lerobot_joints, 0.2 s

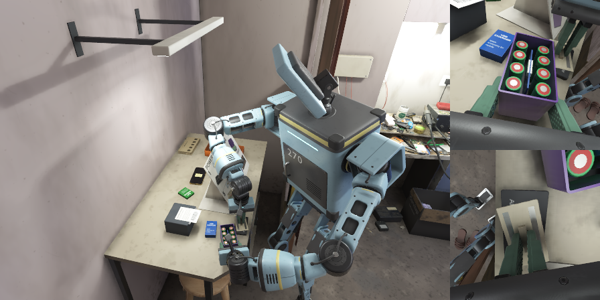R joints 99 22 -116 110 76 -65 25, 360 -68 27, -1 2 -100, 92 -39 -2, 9. L joints 71 25 -78 64 -53 66 -95, 479 35 45, -30 -81 -50, -94 35 -1, 59. Torso joints 488. Base. Camera 833 641 973, -40 -73 -55, -87 49 -1
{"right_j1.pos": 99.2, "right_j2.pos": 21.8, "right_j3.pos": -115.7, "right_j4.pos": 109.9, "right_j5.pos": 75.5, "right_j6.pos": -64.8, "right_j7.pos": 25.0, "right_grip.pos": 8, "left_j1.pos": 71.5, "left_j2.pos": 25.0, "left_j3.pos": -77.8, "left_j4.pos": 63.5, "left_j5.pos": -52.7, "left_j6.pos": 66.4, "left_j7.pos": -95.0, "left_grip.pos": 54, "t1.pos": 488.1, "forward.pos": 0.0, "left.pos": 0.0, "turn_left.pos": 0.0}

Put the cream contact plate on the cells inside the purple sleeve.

{"right_j1.pos": 101.4, "right_j2.pos": 22.0, "right_j3.pos": -116.0, "right_j4.pos": 111.3, "right_j5.pos": 77.1, "right_j6.pos": -64.8, "right_j7.pos": 25.4, "right_grip.pos": 0, "left_j1.pos": 71.3, "left_j2.pos": 25.0, "left_j3.pos": -77.6, "left_j4.pos": 63.4, "left_j5.pos": -52.4, "left_j6.pos": 66.5, "left_j7.pos": -95.3, "left_grip.pos": 45, "t1.pos": 487.9, "forward.pos": 0.0, "left.pos": 0.0, "turn_left.pos": 0.0}
